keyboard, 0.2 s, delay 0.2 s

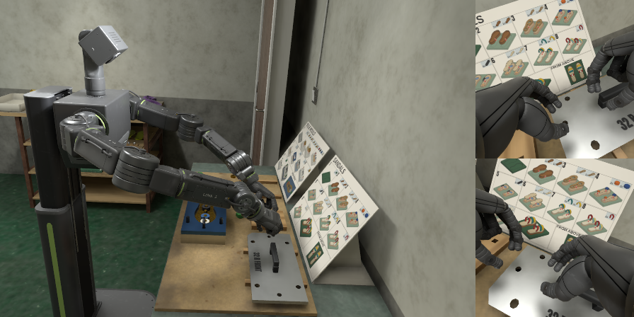R 129 601 952, -1 91 43, 100 0 2, 25, tips 13 20 104, 19 58 105, 5 58 105, -8 34 56, -17 33 50. L 127 600 1033, 1 91 -42, -100 0 -2, 25, tips 13 -21 105, 20 -59 106, 5 -58 106, -8 -34 55, -18 -33 50. Base. Camera 714, 2 36 93, 100 -6 0

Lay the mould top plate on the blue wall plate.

R> s1 L> s1 x1 B 7 -38 -0.1
